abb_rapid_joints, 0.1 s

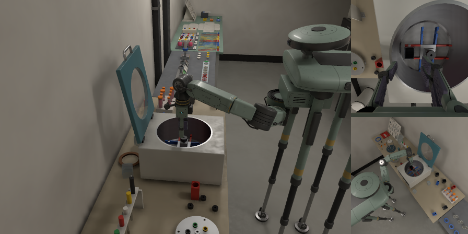R joints -72 114 78 91 66 100 -24, 696 184 259, 0 0 -100, 0 -100 0, 58. Torso joints 597. Base. Camera 579 1345 1036, 11 -85 -52, -99 -12 0
MoveAbsJ [-71.5,113.7,78.4,91.3,65.9,100.2,-24.3], vmax, fine, tool0;
g_MoveTo 58.4;
Set_torso [597.2];
Set_base [0.0,0.0,0.0];

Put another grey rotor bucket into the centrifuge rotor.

MoveAbsJ [-71.4,113.8,78.4,91.4,65.9,100.2,-24.4], vmax, fine, tool0;
Set_base [4.0,-9.7,0.0];
